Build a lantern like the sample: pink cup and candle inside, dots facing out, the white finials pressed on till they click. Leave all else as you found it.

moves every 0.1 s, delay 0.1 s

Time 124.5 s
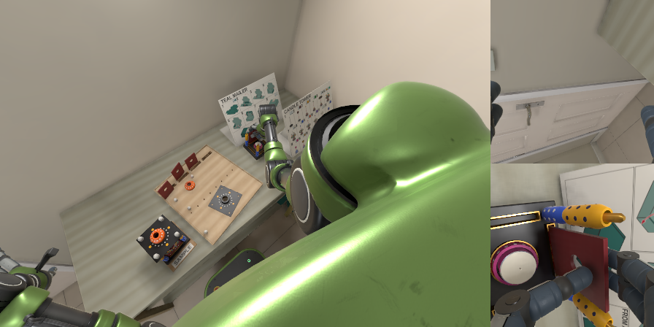C556 R515701435464582545450442565008t500508636i512533649m488534649e532640335 L339649266421547538543588479126t500575645i512426647m488426647e441655217 E460557

Ri500503499m500503499
Ri500503499m500503499
Ri500503499m500504499
Ri500503499m500504499
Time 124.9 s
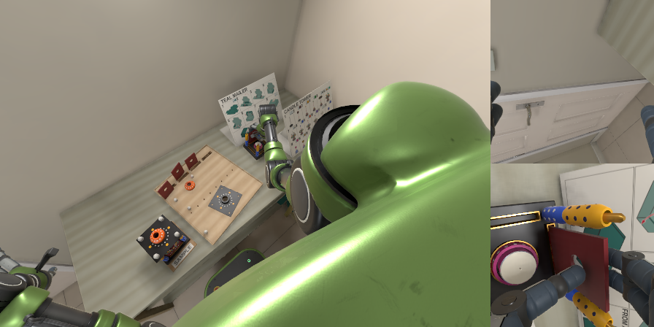C556 R515701435464582545450442565017t500503640i512536648m488538647e532640335 L339649266421547538543588479126t500575645i512426647m488426647e441655217 E460557

Ri500503499
Ri500504499
hold
hold
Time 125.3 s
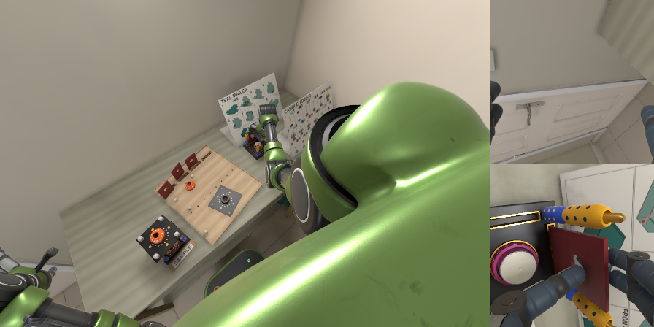C556 R515701435464582545450442565020t500503640i512539647m488541647e531640335 L339649266421547538543588479126t500575645i512426647m488426647e441655217 E460557

hold
hold
hold
R500490499
R500481499
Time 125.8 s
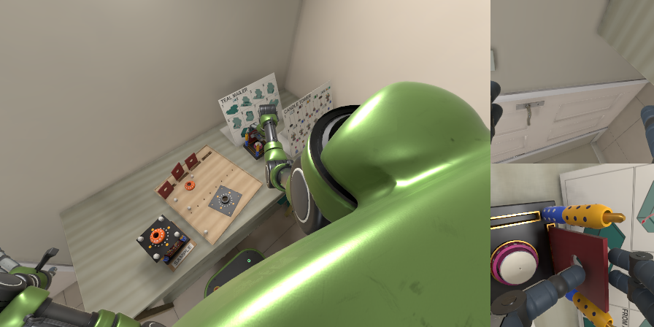C556 R515701435464582545450442565021t500503640i512541647m488541647e532640335 L339649266421547538543588479126t500575645i512426647m488426647e441655217 E460557

R500469499
R497462497
R487462492500499501500
R475468486500498501500
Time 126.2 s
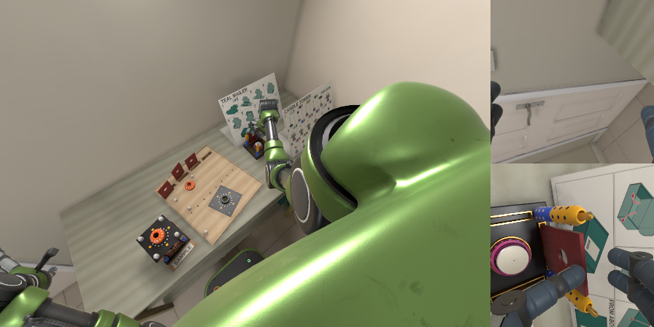C556 R515692435464582545450442565021t500503640i512541647m488541647e531640335 L339649266421547538543588479126t500575645i512426647m488426647e441655217 E460557

R461478479500497500500
R451487474501496500500
R446495471501495500500
R445499470501495501500
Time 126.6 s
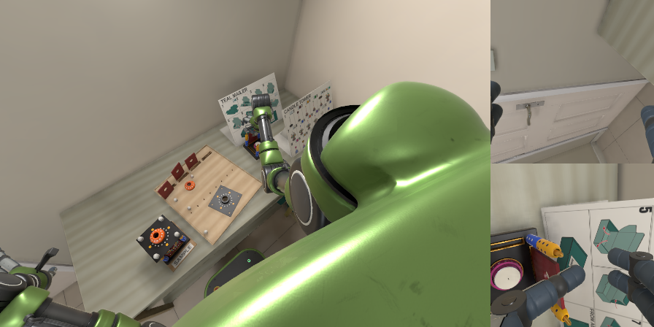C556 R503683429463581544448442563021t500503640i512541647m488541647e527642331 L339649266421547538543588479126t500575645i512426647m488426647e441655217 E460557

R445502470500495501500
R445504471500496501500
R445505471500496501500
R445506471501495501500
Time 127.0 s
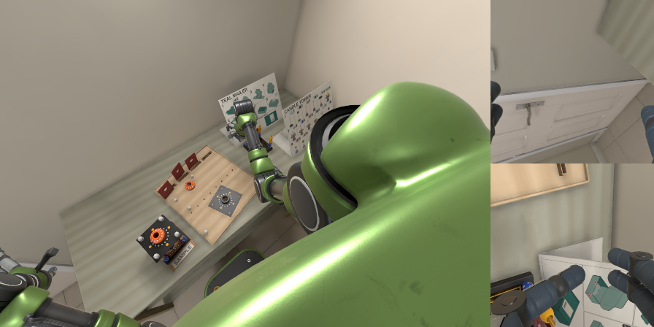C556 R483684419460581543445441559021t500503640i512541647m488541647e522645325 L339649266421547538543588479126t500575645i512426647m488426647e441655217 E460557

R445506471501495501500
R445506471501495501500
R445506471500495501500
R445506471500495501500
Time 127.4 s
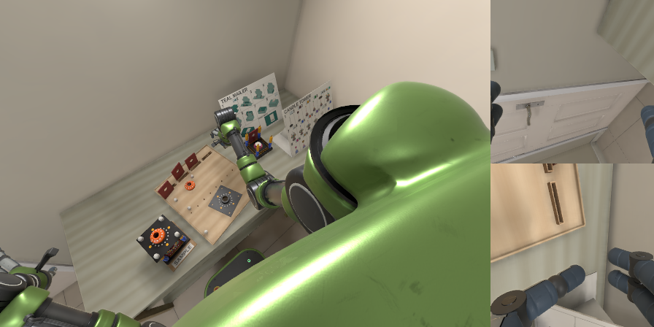C556 R463686409457580541442440556021t500503640i512541647m488541647e516646320 L339649266421547538543588479126t500575645i512426647m488426647e441655217 E460557

R445507471500496501500
R446507472500496501500
R450509474500496501500
R456510476500496500500
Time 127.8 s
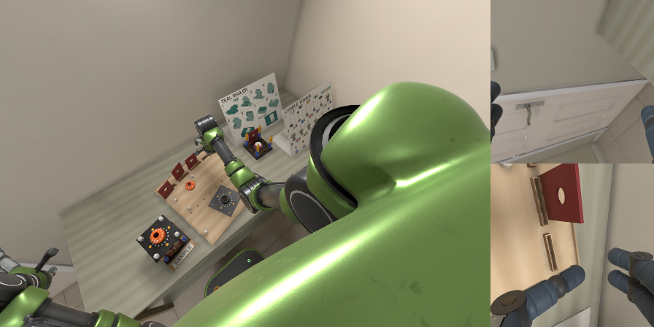C556 R443689399455580539440440553021t500503640i512541647m488541647e509645318 L339649266421547538543588479126t500575645i512426647m488426647e441655217 E460557

R468511482
R479510488
R490507494500499501500
hold
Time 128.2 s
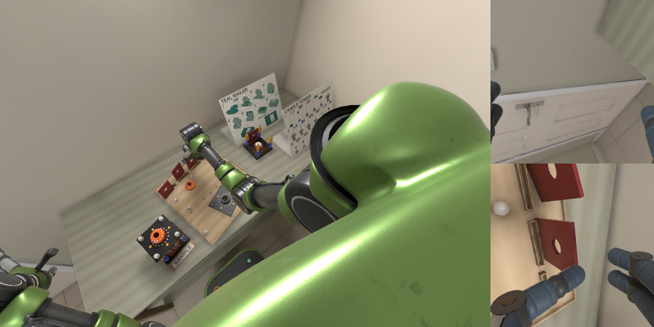C556 R430693392454580538438440551021t500503640i512541647m488541647e504644317 L339649266421547538543588479126t500575645i512426647m488426647e441655217 E460557

hold
hold
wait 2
R502500500
hold
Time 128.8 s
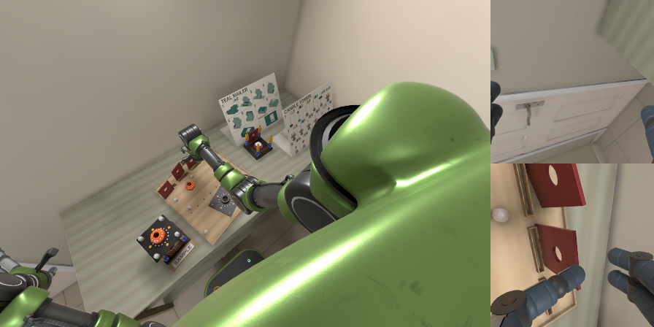C556 R429694392453580537438440550021t500503640i512541647m488541647e504644317 L339649266421547539543588479126t500575645i512426647m488426647e441655217 E460557

hold
R501499500
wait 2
R500507499501500500500
R500515499
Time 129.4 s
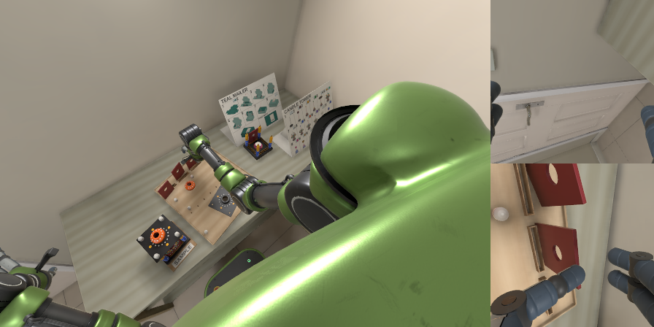C556 R429694392453580537438440550021t500503640i512541647m488541647e504644317 L339649266421547539543588479126t500575645i512426647m488426647e441655217 E460557

R500521498501501499500
R500521499
R501519499
R501515500500500500500
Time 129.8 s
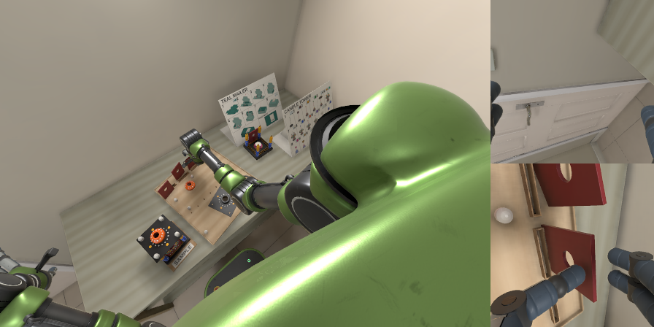C556 R429700392454580539438440550021t500503640i512541647m488541647e504644316 L339649266421547539543588479126t500575645i512426647m488426647e441655217 E460557

R501509500
hold
hold
hold
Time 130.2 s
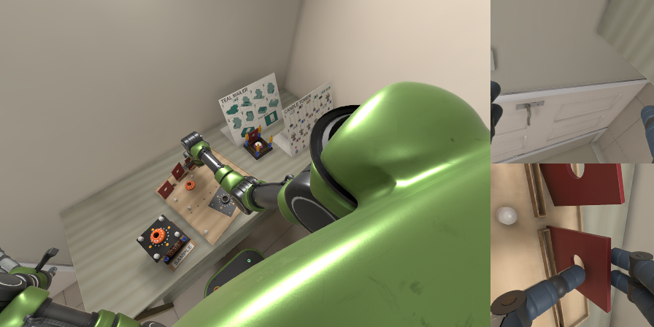C556 R429704392454580538438440550021t500503640i512541647m488541647e503643316 L339649266421547539543588479126t500575645i512426647m488426647e441655217 E460557

Rt500507495i500494500m500494500
Rt500508495i500496501m500495501
Rt500508495i500496501
Rt500507495i500496501m500496501
Rt500505495i500495500m500495500
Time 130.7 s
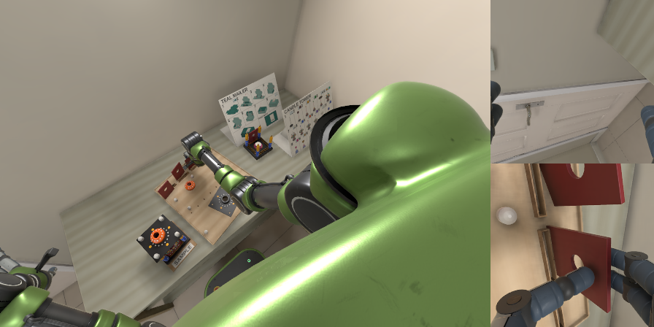C556 R429704392454580538438440550010t500510635i512537647m488537647e503643316 L339649266421547539543588479126t500575645i512426647m488426647e441655217 E460557

Ri500495500m500494500
Ri500495500m500494500
Rt500501499i500495500m500495500
Ri500495500m500495500
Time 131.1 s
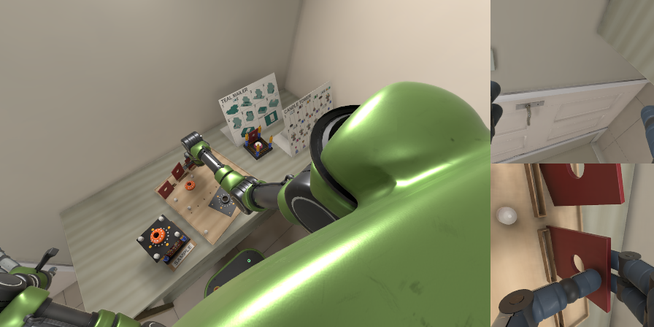C556 R429704392454580538438440550000t500515630i512531647m488530648e503643316 L339649266421547539543588479126t500575645i512426647m488426647e441655217 E460557

Ri500495500m500495500
Ri500495500m500495500
Ri500495499m500494499
Rt500501499i500495499
R501498499
R502491499t500502498
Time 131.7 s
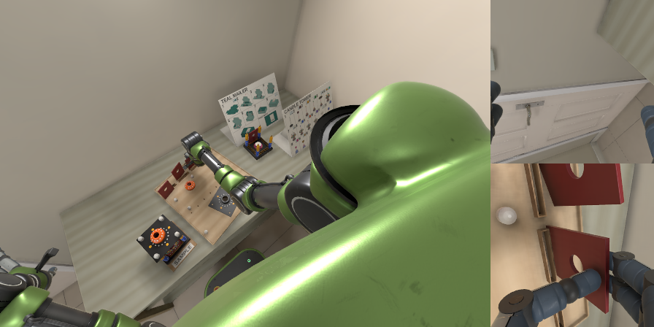C556 R429704392454580539438440550000t500515630i512527648m488527648e503643316 L339649266421547539543588479126t500575645i512426647m488426647e441655217 E460557

R504482500500499500500t500503498
R513474504500495500500t500504497
R525470509500489500500
R539470514500484500500
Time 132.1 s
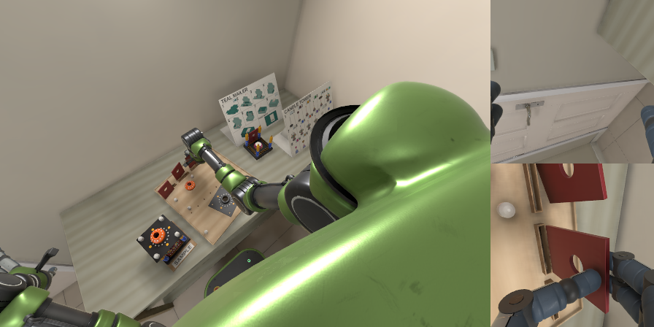C556 R432698392452580537436440548000t500515630i512527648m488526648e505644316 L339649266421547539543588479126t500575645i512426647m488426647e441655217 E460557

R549471518500480500500
R554474520499478500500
R554476520499477500500
R552478520500476500500
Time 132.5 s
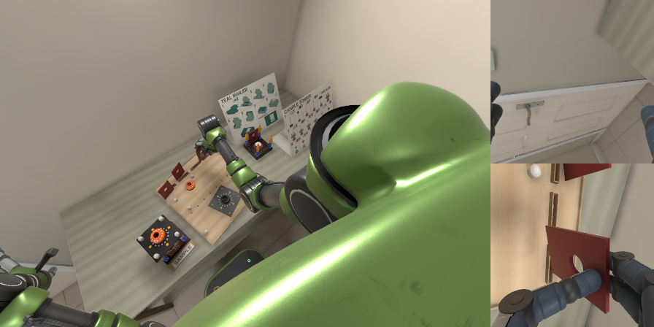C556 R448688398445580524427440532000t500515630i512527648m488526648e511645318 L339649266421547539543588479126t500575645i512426647m488426647e441655217 E460557

R551480519500476500500
R550481519500476500500
R549481519500477499500
R548481519500477499500
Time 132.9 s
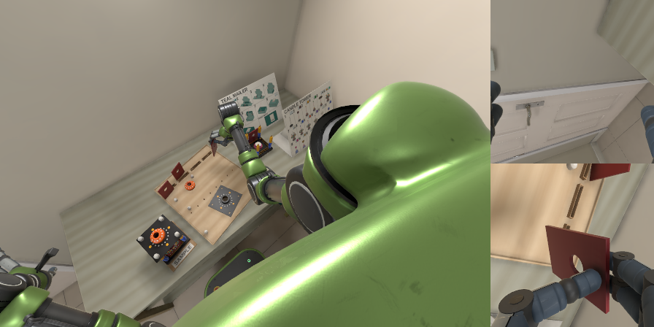C556 R463682404440580509421440512000t500515630i512527648m488526648e517644324 L339649266421547539543588479126t500575645i512426647m488426647e441655217 E460557

R548481519500477499500
R548481519500477500500
R548481519500477500500
R549481519500476500500
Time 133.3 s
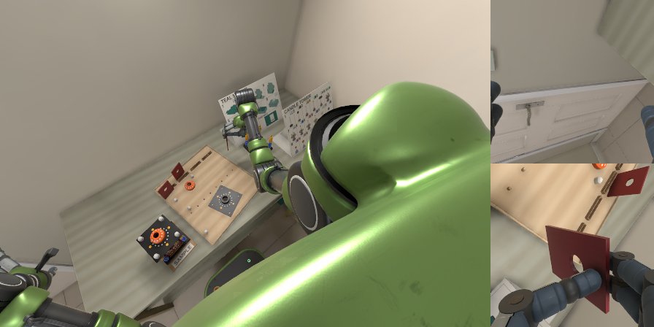C556 R482675412441580490421440487000t500515630i512527648m488526648e522640332 L339649266421547539543588479126t500575645i512426647m488426647e441655217 E460557

R549481519501476499500
R550482519501476499500
R550483519501477499500
R547488517500480500500
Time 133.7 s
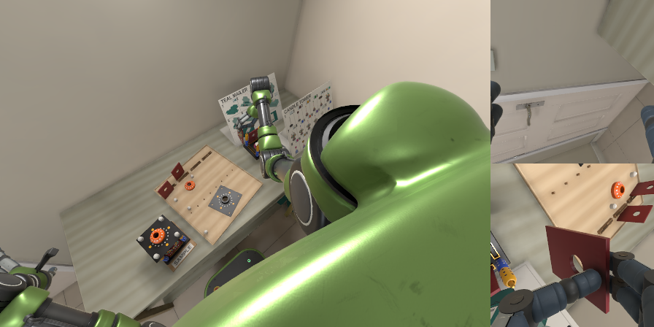C556 R498669418446580475427440467000t500515630i512527648m488526648e527634342 L339649266421547539543588479126t500575645i512426647m488426647e441655217 E460557

R541495515500483500500
R528507509500488500500
R516519505
R506535500501497499500
